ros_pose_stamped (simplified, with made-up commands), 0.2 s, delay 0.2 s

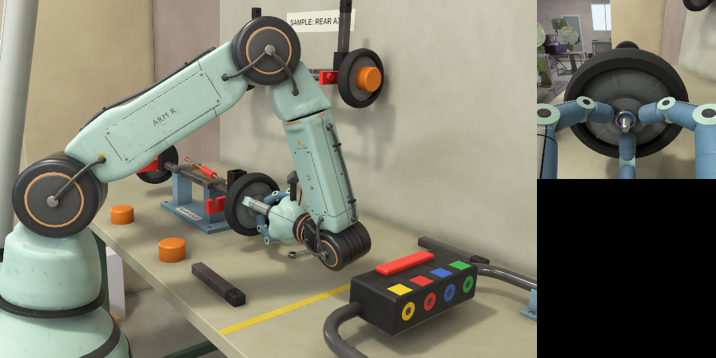R 359 46 99, -2 100 0, 87 1 -50, 29, tips 0 -23 132, 19 11 132, -19 12 132. Base. Camera -216 -772 422, 57 78 -25, 81 -59 2
pose: {position: {x: 0.3591, y: 0.0461, z: 0.0989}, orientation: {x: -0.609, y: -0.359, z: -0.349, w: 0.615}}
gripper: {position: 0.0287}
thumb: {thumb_x: 0.0000, thumb_y: -0.0228, thumb_z: 0.1323}
index: {index_x: 0.0191, index_y: 0.0112, index_z: 0.1322}
middle: {middle_x: -0.0186, middle_y: 0.0120, middle_z: 0.1325}
base: {forward: 0.0000, left: 0.0000, turn_left: 0.000}

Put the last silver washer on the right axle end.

pose: {position: {x: 0.3600, y: 0.0236, z: 0.0994}, orientation: {x: -0.621, y: -0.364, z: -0.341, w: 0.604}}
gripper: {position: 0.0282}
thumb: {thumb_x: 0.0000, thumb_y: -0.0224, thumb_z: 0.1320}
index: {index_x: 0.0197, index_y: 0.0117, index_z: 0.1321}
middle: {middle_x: -0.0190, middle_y: 0.0119, middle_z: 0.1325}
base: {forward: 0.0000, left: 0.0002, turn_left: 0.001}
